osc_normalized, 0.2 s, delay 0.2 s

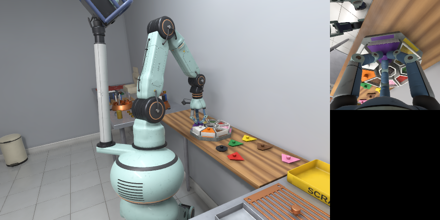R 290 -157 63, 1 0 -100, 78 -62 1, 10, tips 0 -13 145, 11 6 144, -11 6 144. Camera -854 -420 512, 88 36 -29, 36 -93 -9

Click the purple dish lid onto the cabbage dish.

[-0.001, 0.000, 0.000, 0.000, 0.000, 0.000, 1.00, 0.000, 0.000, 0.000, 0.000, 0.000, 0.000, 0.000, 0.000, 0.000]
